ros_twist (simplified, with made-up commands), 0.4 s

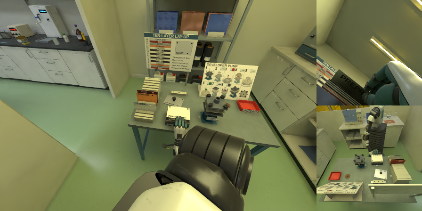R 225 -520 95, 50 -85 17, 0 19 98, 0, tips 15 42 124, 20 52 126, 3 52 125, -12 52 121, -27 49 109. Base. Head -52 46. Camera 39 -69 706, 43 -54 -72, -78 -62 0

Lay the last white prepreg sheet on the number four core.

twist: {linear: {x: -0.001, y: -0.002, z: -0.008}, angular: {x: 0.22, y: 0.12, z: 0.00}}
gripper: {position: 0.000}
thumb: {thumb_x: 0.000, thumb_y: 0.000, thumb_z: 0.000}
index: {index_x: 0.000, index_y: 0.000, index_z: 0.000}
middle: {middle_x: 0.000, middle_y: 0.000, middle_z: 0.000}
ring: {ring_x: 0.000, ring_y: 0.000, ring_z: 0.000}
little: {little_x: 0.000, little_y: 0.000, little_z: 0.000}
cmd_vel: {linear: {x: 0.000, y: 0.000}, angular: {z: 0.000}}
head: {pan: 0.00, tilt: 0.00}
